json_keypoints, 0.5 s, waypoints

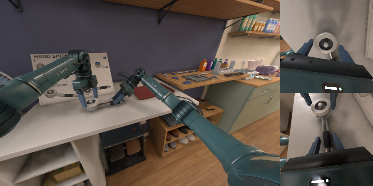R 602 -56 27, -3 76 -65, 100 4 0, 41. L 599 67 54, 0 1 -100, 87 -49 -1, 83. Base. Head -20 26. Camera 116 -31 305, 84 -31 -45, -34 -94 0
{"right": {"points": [604.9, -147.8, 104.9, 571.4, -57.5, 27.1, 631.8, -55.3, 27.2]}, "left": {"points": [598.8, 65.7, 174.4, 643.5, 41.6, 54.1, 553.6, 92.0, 54.7]}, "base": [0.0, 0.0, 0.000], "head": [-0.349, 0.462]}

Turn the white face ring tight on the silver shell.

{"right": {"points": [605.3, -144.0, 97.3, 571.8, -53.7, 19.4, 632.3, -51.5, 19.6]}, "left": {"points": [598.2, 66.6, 167.4, 643.2, 41.1, 47.5, 553.9, 92.5, 47.3]}, "base": [0.0, 0.4, 0.000], "head": [-0.348, 0.463]}
